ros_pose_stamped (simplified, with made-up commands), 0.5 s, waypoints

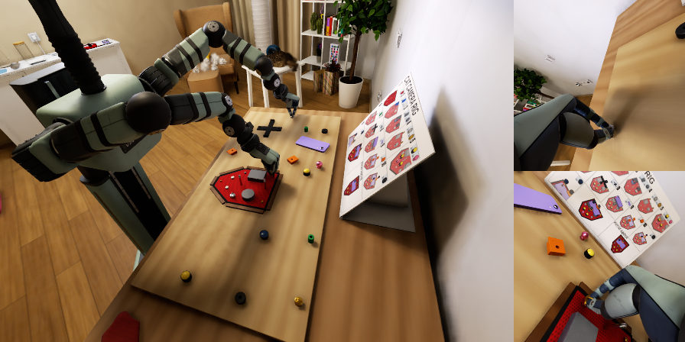R 535 99 47, 4 2 -100, 100 -9 3, 0, tips 13 33 104, 14 45 105, 5 38 54, -8 36 48. L 511 516 34, -1 0 -100, -61 -79 1, 0, tips 12 -32 105, 14 -44 105, 6 -38 53, -8 -36 48. Base. Camera 743 -467 590, -31 68 -66, 94 32 -11
right_pose: {position: {x: 0.5347, y: 0.0994, z: 0.0473}, orientation: {x: 0.739, y: 0.674, z: 0.021, w: 0.004}}
right_gripper: {position: 0.0000}
right_thumb: {thumb_x: 0.0127, thumb_y: 0.0334, thumb_z: 0.1042}
right_index: {index_x: 0.0137, index_y: 0.0454, index_z: 0.1053}
right_middle: {middle_x: 0.0051, middle_y: 0.0378, middle_z: 0.0537}
right_ring: {ring_x: -0.0082, ring_y: 0.0355, ring_z: 0.0475}
left_pose: {position: {x: 0.5109, y: 0.5159, z: 0.0337}, orientation: {x: 0.947, y: -0.322, z: -0.005, w: 0.002}}
left_gripper: {position: 0.0000}
left_thumb: {thumb_x: 0.0123, thumb_y: -0.0322, thumb_z: 0.1045}
left_index: {index_x: 0.0138, index_y: -0.0442, index_z: 0.1055}
left_middle: {middle_x: 0.0056, middle_y: -0.0379, middle_z: 0.0535}
left_ring: {ring_x: -0.0082, ring_y: -0.0357, ring_z: 0.0476}
base: {forward: 0.0000, left: 0.0000, turn_left: 0.000}

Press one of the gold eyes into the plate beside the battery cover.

right_pose: {position: {x: 0.5342, y: 0.0993, z: 0.0351}, orientation: {x: 0.739, y: 0.674, z: 0.020, w: 0.004}}
right_thumb: {thumb_x: 0.0137, thumb_y: 0.0411, thumb_z: 0.1012}
right_index: {index_x: 0.0147, index_y: 0.0391, index_z: 0.1028}
right_middle: {middle_x: 0.0051, middle_y: 0.0378, middle_z: 0.0536}
right_ring: {ring_x: -0.0082, ring_y: 0.0356, ring_z: 0.0474}
left_pose: {position: {x: 0.5108, y: 0.5159, z: 0.0330}, orientation: {x: 0.947, y: -0.322, z: -0.006, w: 0.002}}
left_thumb: {thumb_x: 0.0133, thumb_y: -0.0406, thumb_z: 0.1014}
left_index: {index_x: 0.0154, index_y: -0.0359, index_z: 0.1021}
left_middle: {middle_x: 0.0056, middle_y: -0.0379, middle_z: 0.0534}
